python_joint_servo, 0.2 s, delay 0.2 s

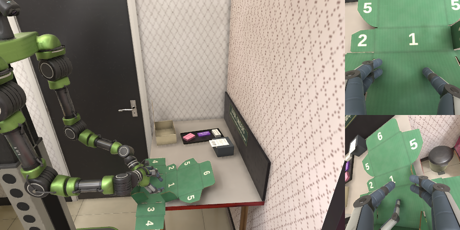R joints 2 -2 93 70 -62 67, 591 -107 981, 62 29 -73, -6 -91 -41, 30, tips 0 -24 146, 12 23 147, -12 23 146. L joints -21 -4 84 42 -38 63, 550 27 882, 72 0 -70, -9 -99 -9, 85, tips 0 52 145, 12 -50 147, -12 -50 147. Torso joints 776. Base. Camera 693 -974 1797, -2 89 -45, 100 -2 -6
right.servo_j([0.041, -0.031, 1.629, 1.215, -1.080, 1.163])
right.gripper.move(0.030)
right.move_thumb(0.000, -0.024, 0.146)
right.move_index(0.012, 0.023, 0.147)
right.move_middle(-0.012, 0.023, 0.146)
left.servo_j([-0.373, -0.073, 1.466, 0.736, -0.669, 1.103])
left.gripper.move(0.085)
left.move_thumb(0.000, 0.052, 0.145)
left.move_index(0.012, -0.050, 0.147)
left.move_middle(-0.012, -0.050, 0.147)
torso.move(0.776)
base.move(0.000, 0.000, 0.000)

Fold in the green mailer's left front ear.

right.servo_j([0.043, -0.148, 1.793, 1.105, -1.156, 1.154])
right.gripper.move(0.072)
right.move_thumb(0.000, -0.048, 0.146)
right.move_index(0.012, 0.047, 0.147)
right.move_middle(-0.012, 0.047, 0.146)
left.servo_j([-0.346, 0.053, 1.426, 0.592, -0.960, 1.443])
left.gripper.move(0.089)
left.move_thumb(0.000, 0.055, 0.146)
left.move_index(0.012, -0.051, 0.147)
left.move_middle(-0.012, -0.051, 0.147)
